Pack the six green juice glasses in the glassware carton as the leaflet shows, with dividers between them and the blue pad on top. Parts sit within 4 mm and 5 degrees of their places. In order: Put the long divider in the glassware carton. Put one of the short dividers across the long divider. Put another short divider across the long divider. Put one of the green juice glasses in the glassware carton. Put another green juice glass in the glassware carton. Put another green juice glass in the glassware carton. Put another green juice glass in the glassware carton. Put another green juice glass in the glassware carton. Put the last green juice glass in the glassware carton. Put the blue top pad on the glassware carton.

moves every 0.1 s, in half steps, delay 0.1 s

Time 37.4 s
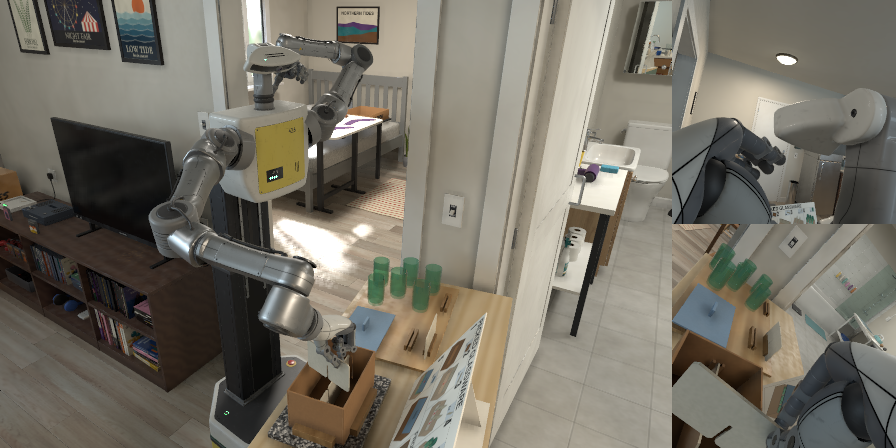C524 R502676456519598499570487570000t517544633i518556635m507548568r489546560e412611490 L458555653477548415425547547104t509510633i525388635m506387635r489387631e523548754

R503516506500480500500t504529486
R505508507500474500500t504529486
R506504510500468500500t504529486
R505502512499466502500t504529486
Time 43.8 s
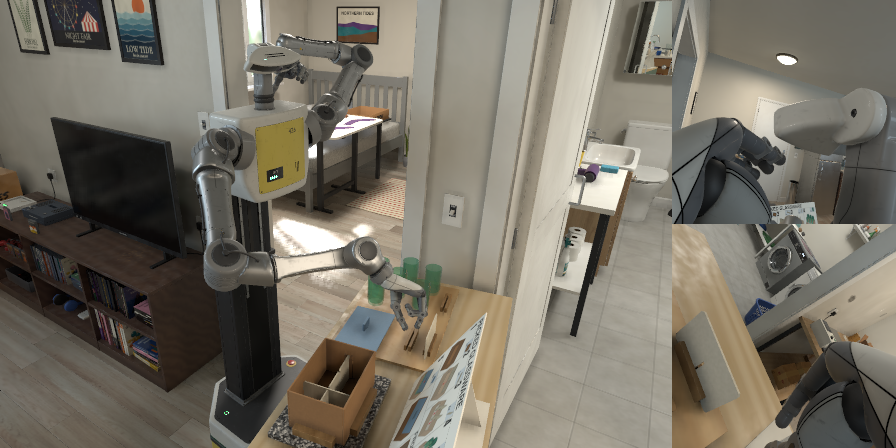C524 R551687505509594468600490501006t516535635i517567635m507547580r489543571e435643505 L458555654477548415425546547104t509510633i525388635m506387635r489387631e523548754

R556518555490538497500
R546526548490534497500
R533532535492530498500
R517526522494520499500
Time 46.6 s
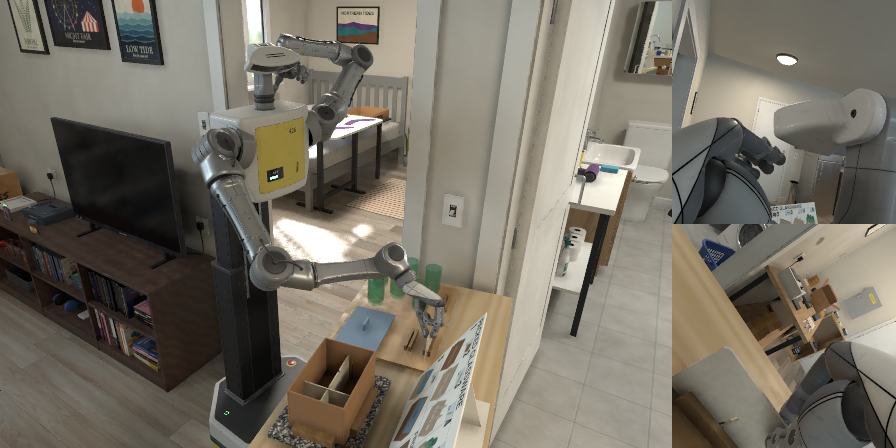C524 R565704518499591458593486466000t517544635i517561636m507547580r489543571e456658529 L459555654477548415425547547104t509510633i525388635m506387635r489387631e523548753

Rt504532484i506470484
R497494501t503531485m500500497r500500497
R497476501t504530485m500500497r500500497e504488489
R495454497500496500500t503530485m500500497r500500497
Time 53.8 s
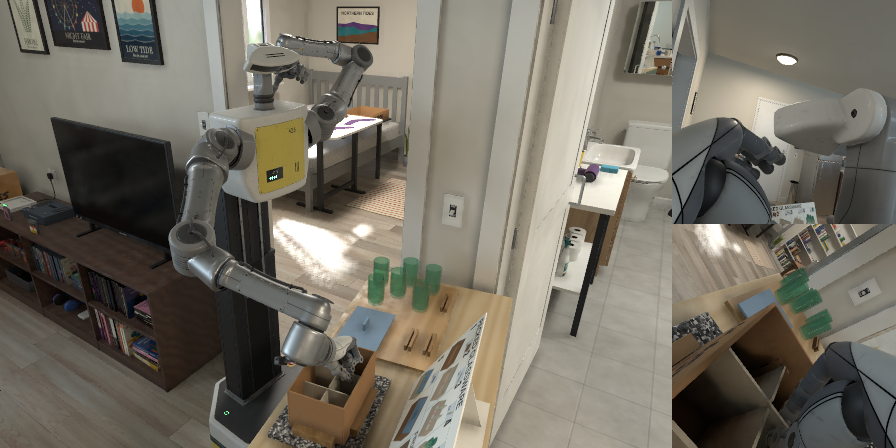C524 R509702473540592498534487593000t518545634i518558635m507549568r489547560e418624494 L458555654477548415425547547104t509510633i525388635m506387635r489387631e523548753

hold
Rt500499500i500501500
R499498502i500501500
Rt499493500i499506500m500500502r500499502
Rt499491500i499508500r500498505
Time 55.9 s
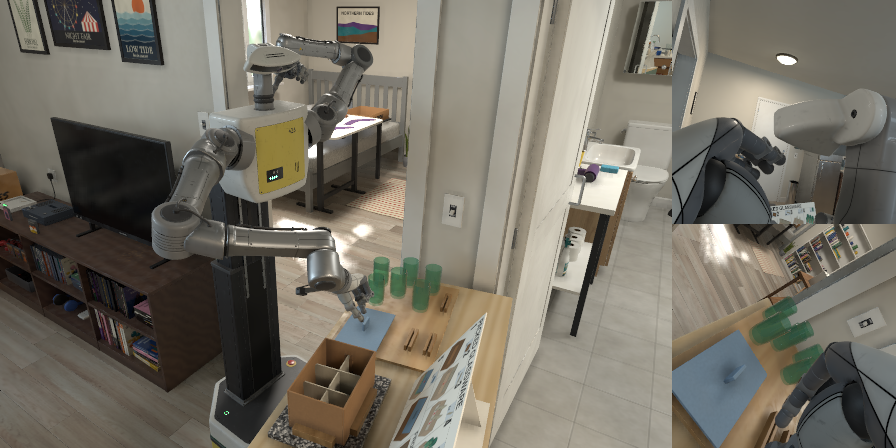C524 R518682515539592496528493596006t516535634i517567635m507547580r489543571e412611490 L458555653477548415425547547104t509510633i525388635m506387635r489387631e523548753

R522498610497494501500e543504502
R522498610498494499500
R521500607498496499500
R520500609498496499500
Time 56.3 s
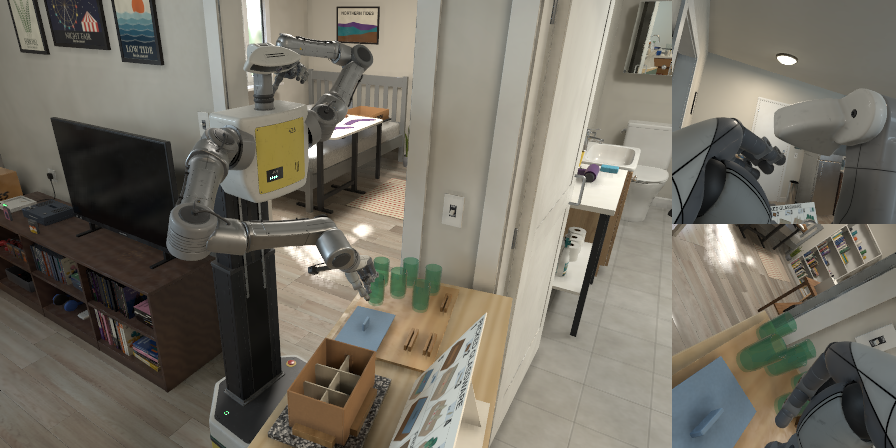C524 R524682538538592495524495597006t516535634i517567635m507547580r489543571e421613491 L458555654477548415425546547104t509510633i525388635m506387635r489387631e523548753

R520500609497494498500
R520502609497494498500
R520504609497496501500
R520504609497496501500
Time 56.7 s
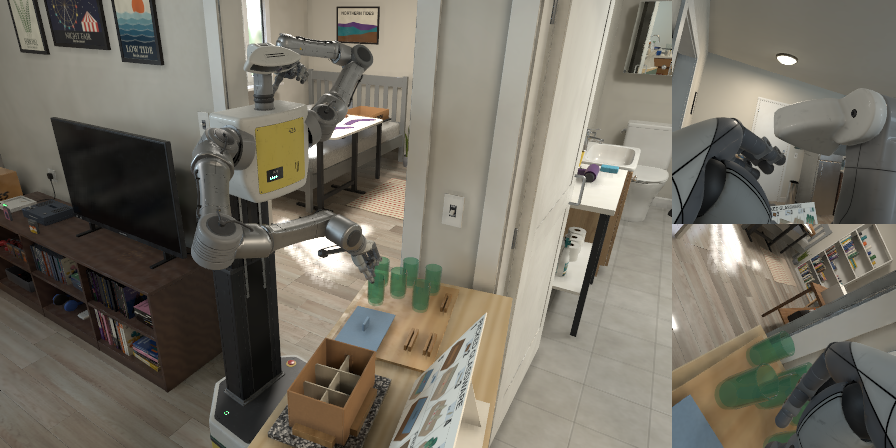C524 R529683562538592495521497598006t516535634i517567635m507547580r489543571e433622495 L458555654477548415425547547104t509510633i525388635m506387635r489387631e523548753

R521504607498496499500
R521506607498496499500
R520506609497494498500
R518508608497494498500
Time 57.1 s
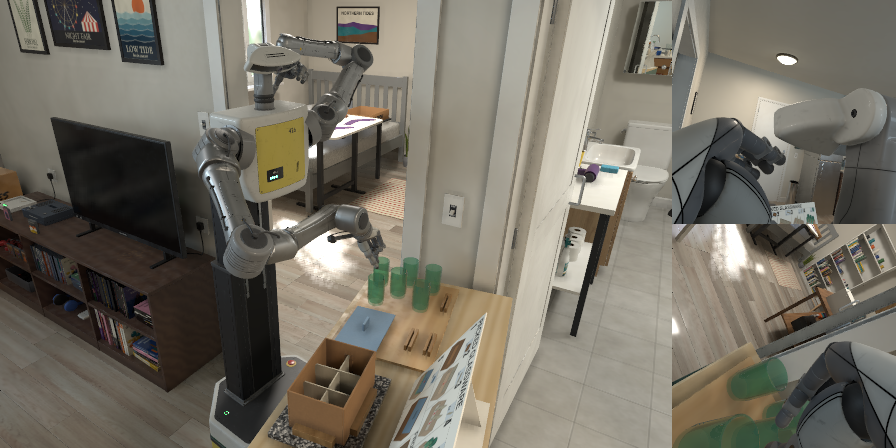C524 R533684583538592494518499598006t516535634i517567635m507547580r489543571e449633505 L459555654477548415425546547104t509510633i525388635m506387635r489387631e523548753

R519510606498496499500
R519512603498496499500
R515514585498496499500
R509514561498496499500
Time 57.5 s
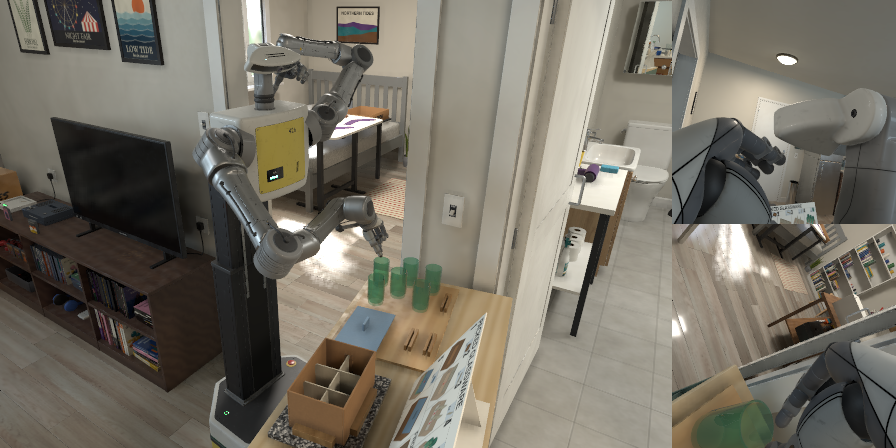C524 R538687607538592493515501599006t516535634i517567635m507547580r489543571e465642520 L459555654477548415425546547104t509510633i525388635m506387635r489387631e523548753

R503510534
R498504511
hold
hold
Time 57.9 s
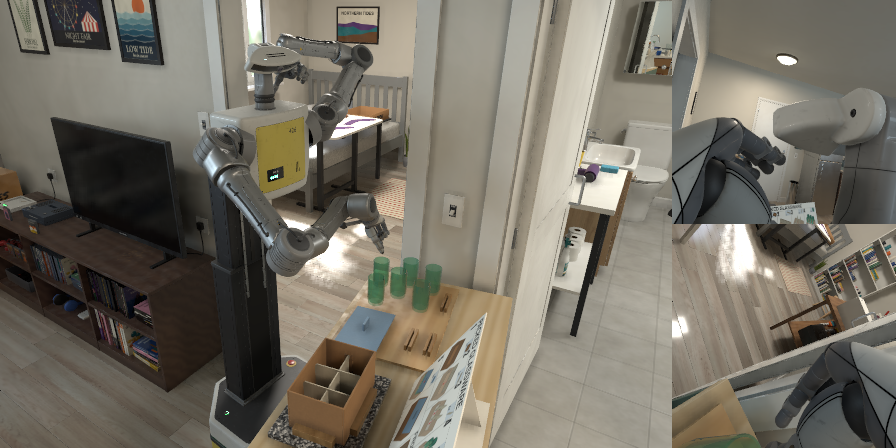C524 R541689618538592493513503599006t516535634i517567635m507547580r489543571e470645527 L459555654477548415425547547104t509510633i525388635m506387635r489387631e523547754

hold
hold
R501516498
R505534496
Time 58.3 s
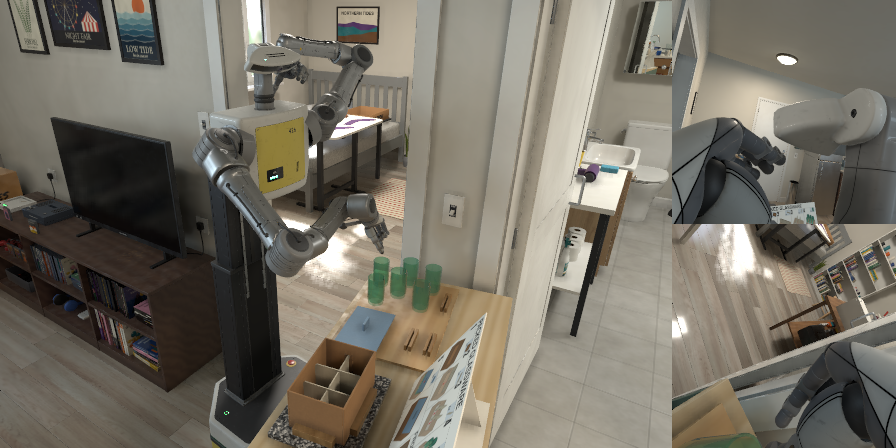C524 R541690618538592493513502599006t516535634i517567635m507547580r489543571e470645527 L459555654477548415425546547104t509510633i525388635m506387635r489387631e523548753

R502538497t501504500i500497500
R498532499
R498520499i500497500
Rt500503500i500496500
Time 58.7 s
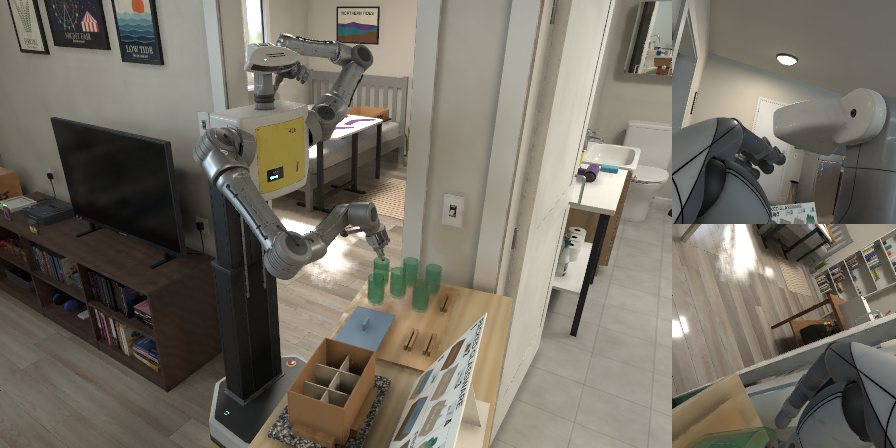C524 R542697618538592493512502599002t516537634i517565635m507547580r489543571e468648528 L459555654477548415425547547104t509510633i525388635m506387635r489387631e523548754

Rt500503500
R496498500i500496500
Rt500503500i500496500
Rt500498500i501496500
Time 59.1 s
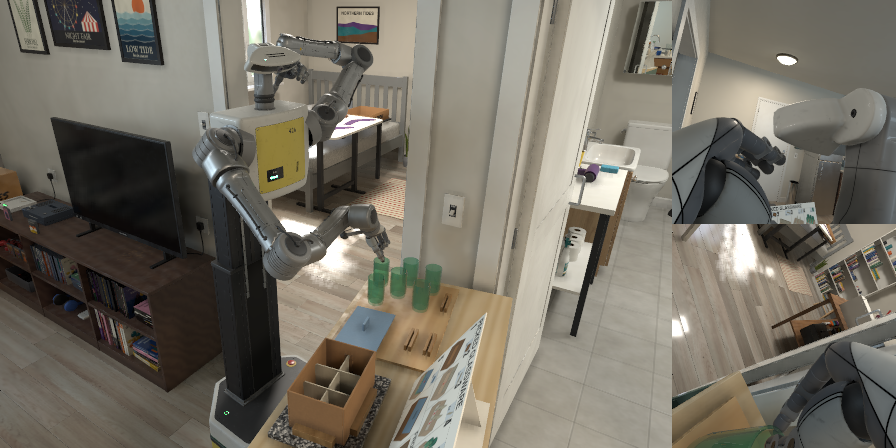C524 R542698618538592493512502599000t517540634i517561635m507547580r489543571e468649528 L459555654477548415425547547104t509510633i525388635m506387635r489387631e523548753

Ri501496500
Rt500505498i501495498
Rt502518494i503484493m500500497r500500497
Rt504529488i505475486
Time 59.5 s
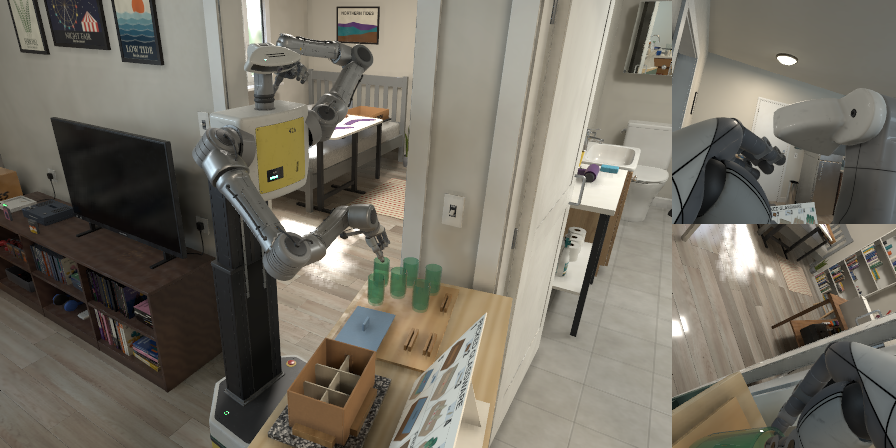C524 R542698618538592493512502599000t517540634i518557635m507547580r489543571e468649528 L459555654477548415425547547104t509510633i525388635m506387635r489387631e523548753

R497498498t503530486i505472484m500500496r500500497
Rt503529486m500500497r500500497
R497498498t503529486m500500497r500500497
Rt503529486i505473485m500500497r500500497
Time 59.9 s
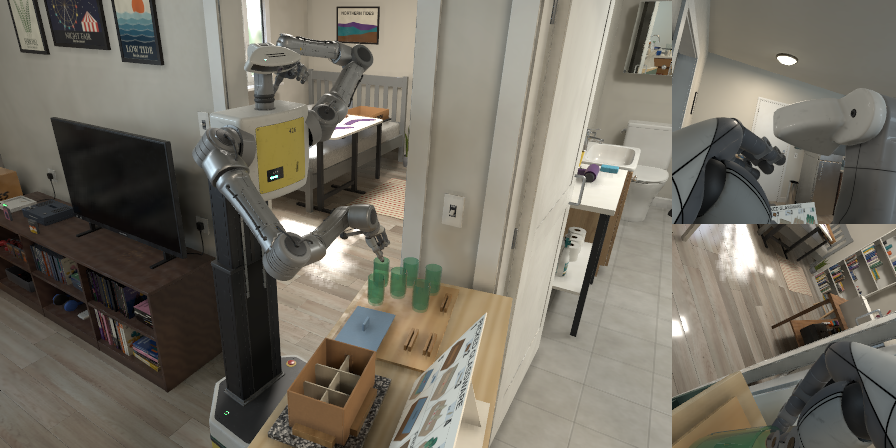C524 R542698618538592493512502599000t517543633i518555634m507547576r489543568e467649528 L459555654477548415425546547104t509510633i525388635m506387635r489387631e523548754

Rt503529487m500500497r500501497
Rt503529487m500500497r500501497
R497484501t503529486m500500497r500501497
R497462501t503529486m500500497r500501497
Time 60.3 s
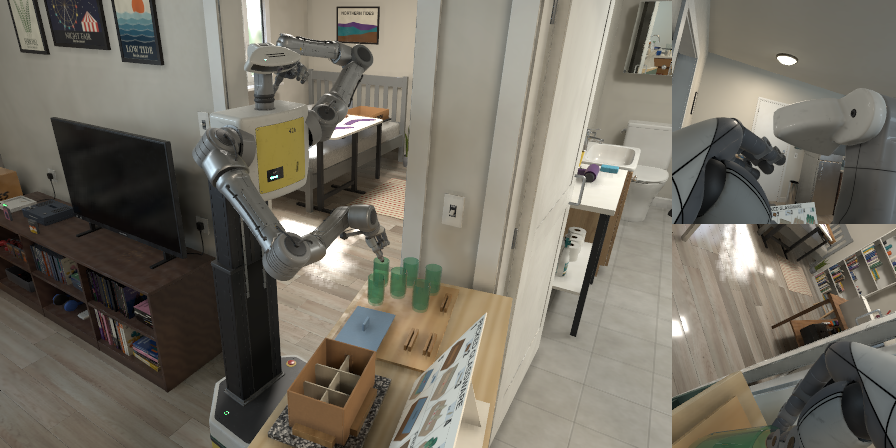C524 R542698617538592493512502599000t517543634i519556634m507547572r489544564e467649528 L459555654477548415425547547104t509510633i525388635m506387635r489387631e523548754

R497440498500504500500t503529486m500500497
R495424493500510500500t503529486m500501498r500501498
R490414481500516500500t503529486m500501498r500502499
R484410463498522499500t503529486m500501499
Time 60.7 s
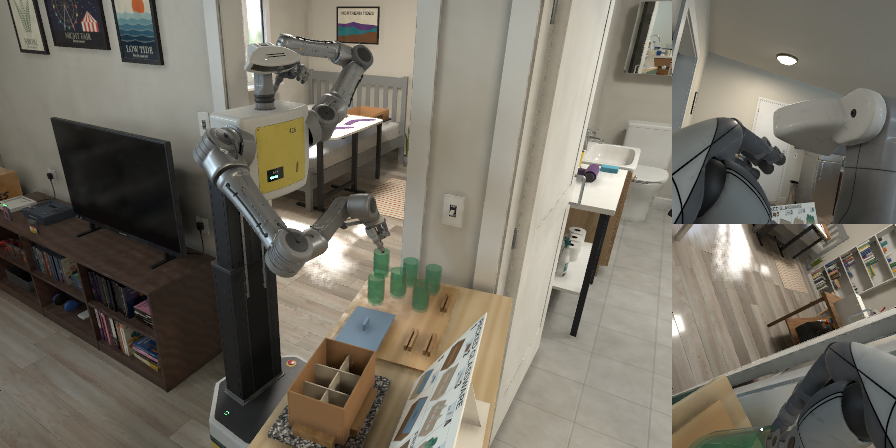C524 R542689617538592492515502599000t517543634i518556634m507547569r489545561e469644526 L459555654477548415425546547104t509510633i525388635m506387635r489387631e523548753

R479416444498524499500t503529486
R473426427500524500500t503529486
R471440414499524502500t503529486
R468454408499524502500t503529486
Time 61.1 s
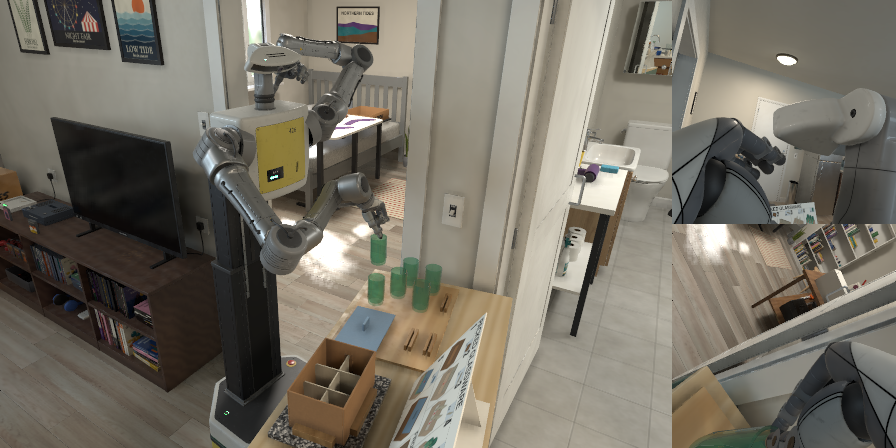C524 R539671607537592486530502595000t517543634i518556634m507548568r489547560e465638517 L459555654477548415425547547104t509510633i525388635m506387635r489387631e523548753

R467464405500524500500t503529486
R467470402500526500500t503529486
R468474400499526502500t503529486
R467480398497524501500t503529486
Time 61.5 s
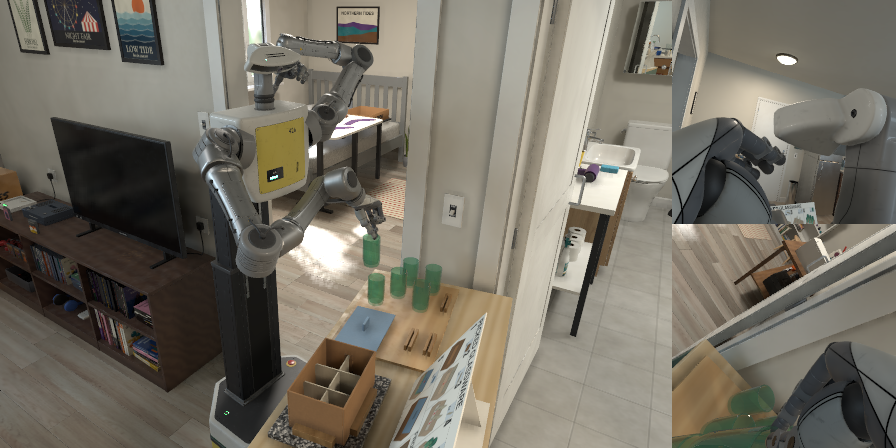C524 R531660584533592480550501587000t517543634i518556634m507548568r489547560e451633505 L459555654477548415425546547104t509510633i525388635m506387635r489387631e523548753

R467486398497524501500t503529486
R466490399499524502500t503529486e414482469
R467492398499524502500t503529486
R467494398498524499500t503529486
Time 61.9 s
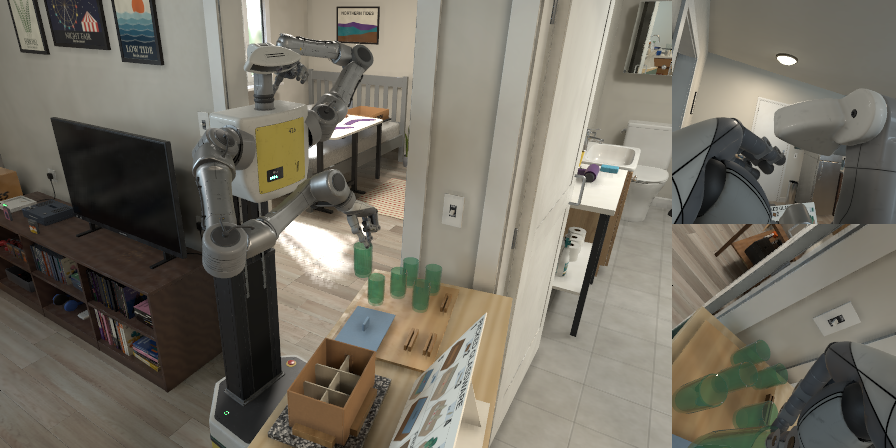C524 R524657562529592474565502576000t517543634i518556634m507548568r489547560e432628497 L459555654477548415425547547104t509510633i525388635m506387635r489387631e523548753

R466496399498524499500t503529486
R466498399499524502500t503529486
R466500399499526502500t503529486
R468502400498526499500t503529486
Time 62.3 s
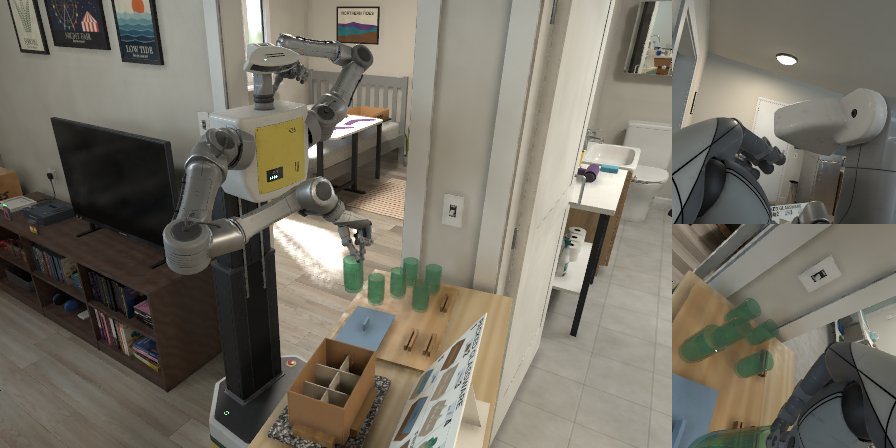C524 R517656539523592469577502563000t517543634i518556634m507548568r489547560e413622493 L458555654477548415425547547104t509510633i525388635m506387635r489387631e523548753

R469504399498524499500t503529486
R469506399499524502500t503529486
R468508400499524502500t503529486
R468510400498524499500t503529486
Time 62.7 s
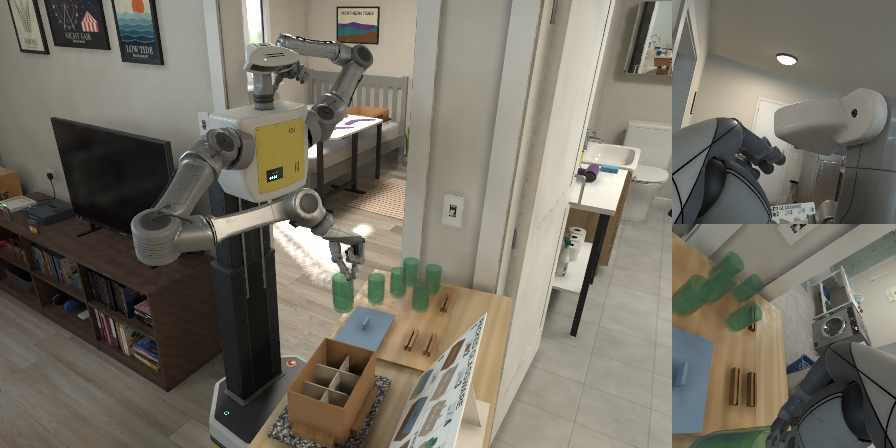C524 R510658516517592465588502548000t517543634i518556634m507548568r489547560e398616492 L458555654477548415425547547104t509510633i525388635m506387635r489387631e523548753

R468510400498524499500t503529486
R469514401497524501500t502529486
R468516403497524501500t502529486
R469518406500524500500t502529486
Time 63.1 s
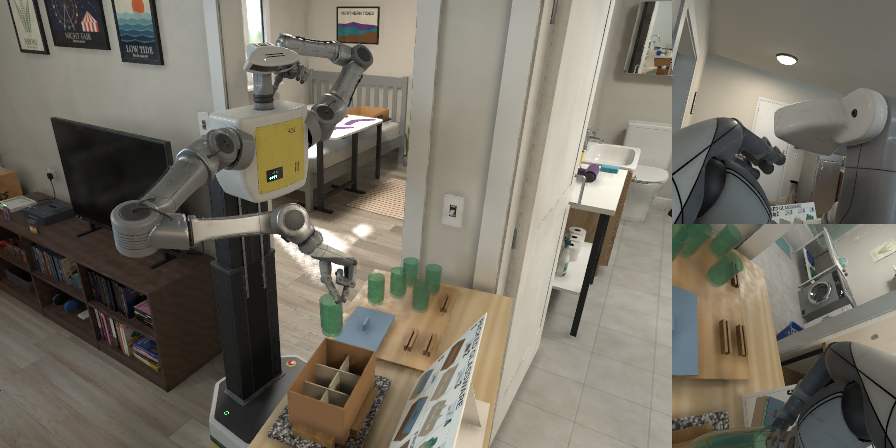C524 R503661493510592463595502531000t517543634i519556634m507548568r489547560e388611494 L458555653477548415425547547104t509510633i525388635m506387635r489387631e523548753

R474520418500522500500t502529486
R481520441498516499500t502529486
R489514468497510501500t502529486
R494504490t502529486
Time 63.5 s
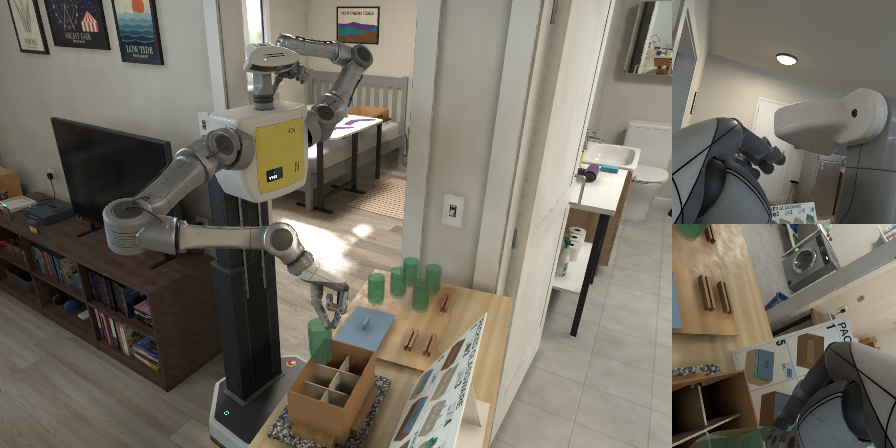C524 R497666475505592462599502516000t517543634i518556634m507548568r489547560e383611495 L458555653477548415425547547104t509510633i525388635m506387635r489387631e523548753

Rt502529486
Rt502529486
Rt502529486
Rt502529486
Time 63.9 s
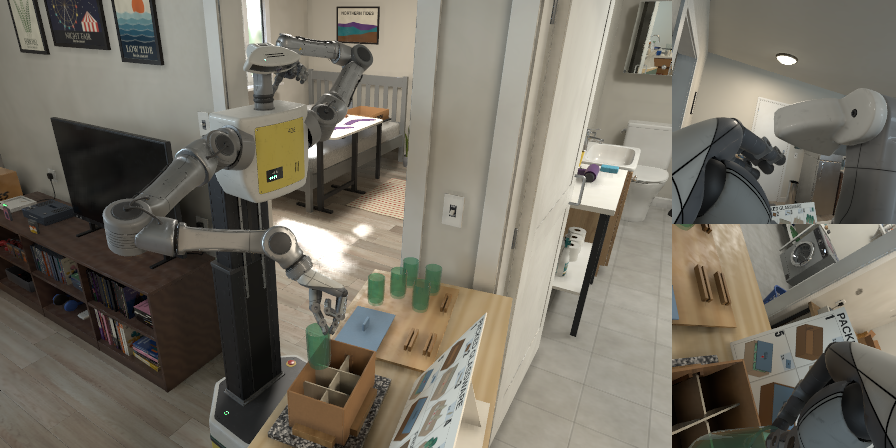C524 R497667473503592461599502514000t517543634i518556634m507548568r489547560e383612495 L458555653477548415425547547104t509510633i525388635m506387635r489387631e523548753

Rt502529486
R501498505t502529486
Rt502529486
Rt502529486
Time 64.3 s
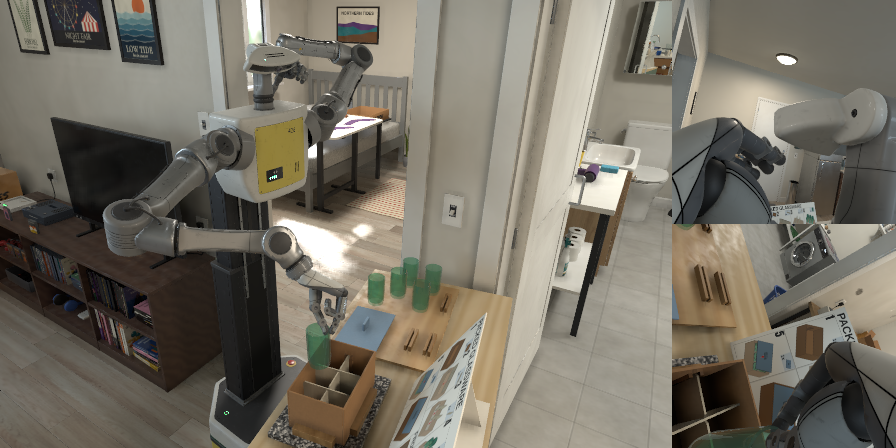C524 R497667473503592461599502514000t517543634i518556634m507548568r489547560e384612495 L458555653477548415425547547104t509510633i525388635m506387635r489387631e523548753

Rt502529486
Rt502529486
Rt502529486
R503502499501500503500t502529486
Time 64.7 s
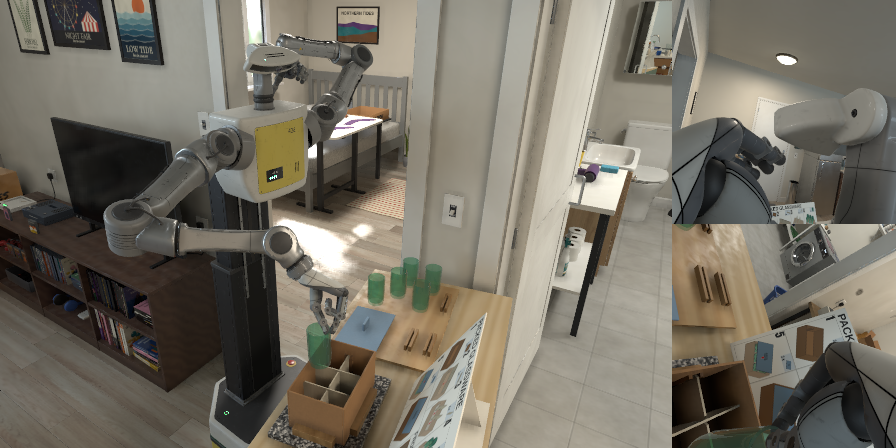C524 R497667474503592461599502514000t517543634i518556634m507548568r489547560e384612495 L458555653477548415425547547104t509510633i525388635m506387635r489387631e523548753

R505508499503500506500t502529486i505474486
R505518499t502529486
R502528501t502529486
R498540503t502529485
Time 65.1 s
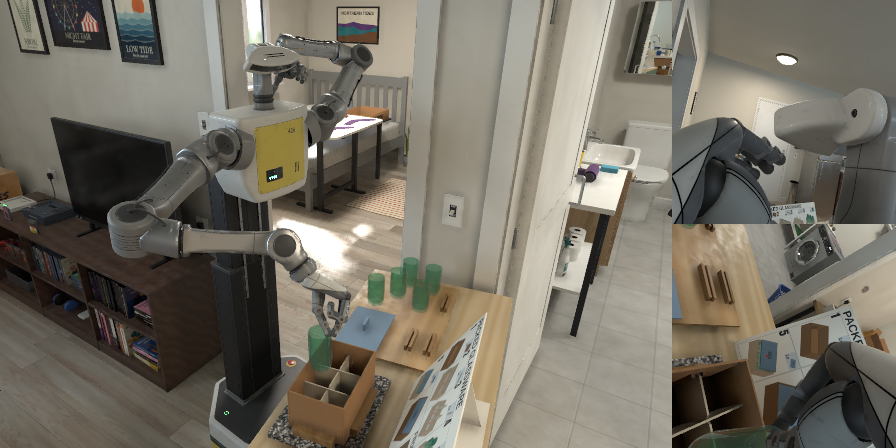C524 R498669473501593463599505514000t517543634i518556634m507548568r489547560e386613494 L458555653477548415425547547104t509510633i525388635m506387635r489387631e523548753

R498548503t502529485
R499554502t502529485
R499558502t502529486
R499556502t502529486
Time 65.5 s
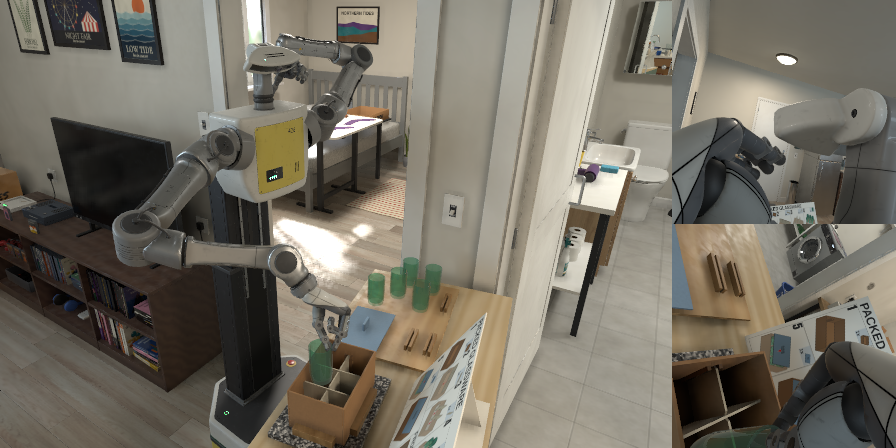C524 R498680473501593463599505514000t517543633i518556635m507548568r489547560e387620496 L458555653477548415425547547104t509510633i525388635m506387635r489387631e523548753

R500554504t502529486
R500540504t502529486
R496528502t502529486
R499520502t502529486
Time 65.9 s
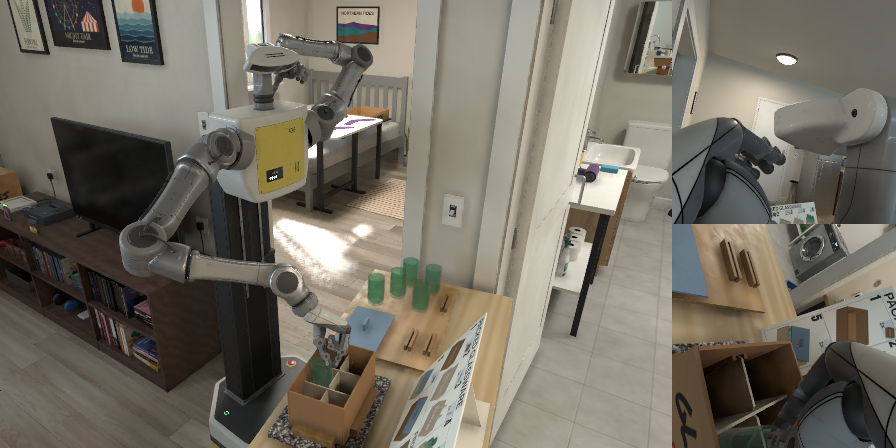C524 R498691473501593463599505514000t517543633i518556635m507548568r489547560e388627498 L458555653477548415425546547104t509510633i525388635m506387635r489387631e523548753

R499516502t502529486
R499508502t502529486
Rt502529486
Rt501529486i505473485
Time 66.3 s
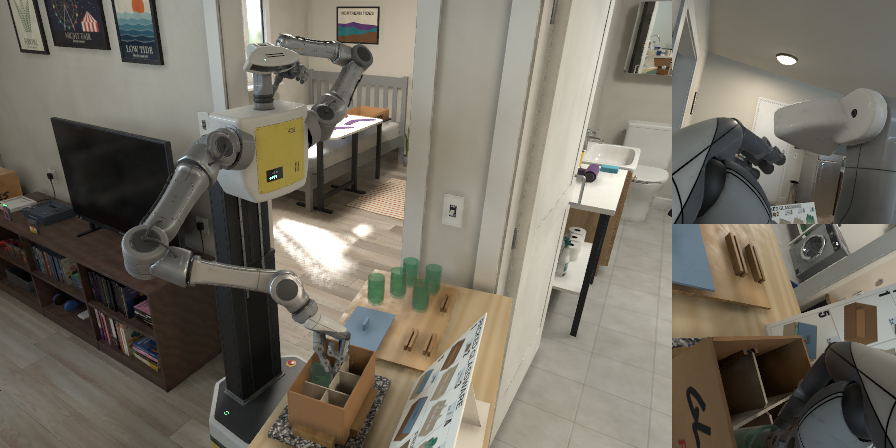C524 R498696473501593463599505514000t517543633i518556635m507548568r489547560e388630499 L458555653477548415425547547104t509510633i525388635m506387635r489387631e523548753

Rt501529486
R499500502t501522491i504479490
Rt500508497i501493497
R499498502t500499500i499500500
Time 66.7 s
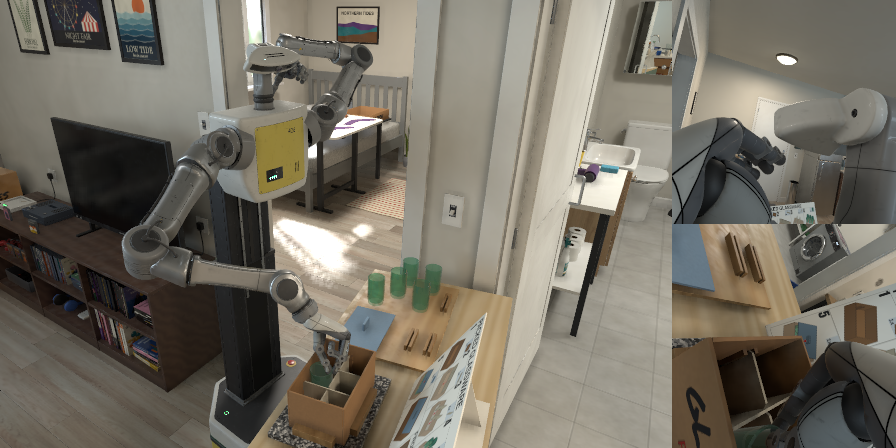C524 R498696473501593463599505514000t517543633i518556635m507548568r489547560e389630499 L458555653477548415425547547104t509510633i525388635m506387635r489387631e523548753

Ri500501500
Ri500501500
Rt500500499
Rt500498500i500503500
Rt499496499i499504499
hold
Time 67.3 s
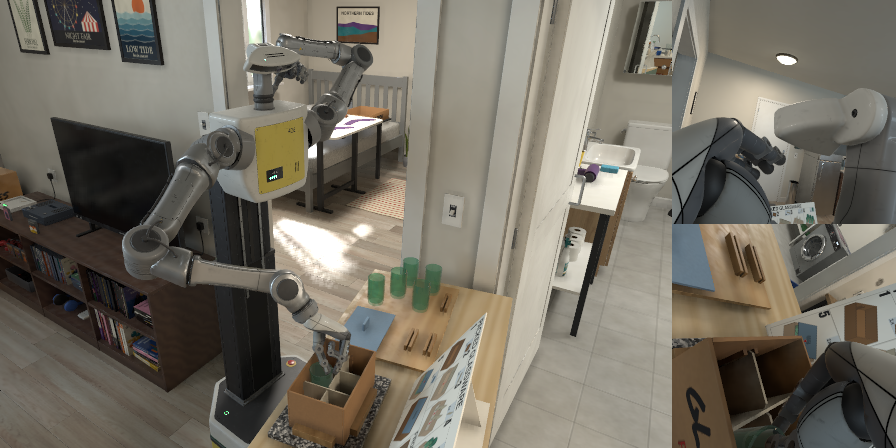C524 R498696473501593463599505514000t517540633i518558635m507548568r489547560e389630499 L458555653477548415425547547104t509510633i525388635m506387635r489387631e523548753

R499494502t500498500i499503500m500500502r500499503
R499476502t500499501i500503501m500497505r500499505
R500456504i500503501m500499507r500499506
R507456516500496500500t500499501m500500504r500499506
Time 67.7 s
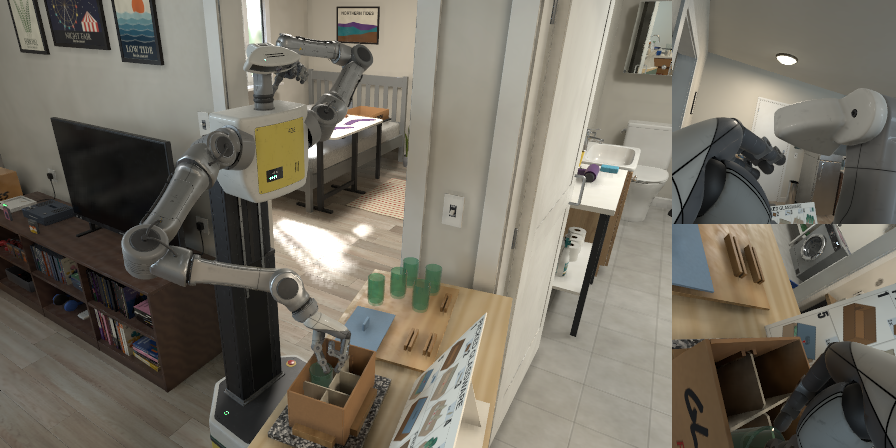C524 R498695473501593463599505514002t516537633i517562634m507548569r489546562e388629499 L458555653477548415425547547104t509510633i525388635m506387635r489387631e523548753

R519468532500490500500t500498501i499503501m500500503r500499505
R535478555500484500500m500500502r500498504
R550482577500478500500r500498503
R557488589500476500500m499500502
